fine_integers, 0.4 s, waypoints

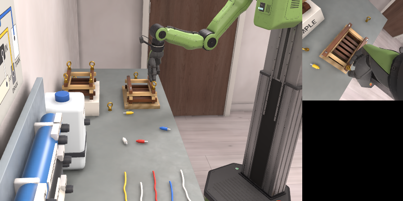R 595 -181 137, 19 53 -83, -27 -78 -56, 23, tips 14 27 124, 23 65 125, 6 66 125, -10 40 66. Base. Camera 1399 1189 784, -45 -78 -43, -87 48 5
59548,-18143,13744,-25148,4209,-1463,2310,1364,2725,12443,2287,6508,12508,603,6561,12503,-1006,4044,6583,0,0,0

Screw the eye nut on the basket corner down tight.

60433,-17703,13799,-24641,-6645,2399,2308,1496,2744,12434,2346,6564,12575,627,6603,12494,-1004,4044,6593,1,0,-6
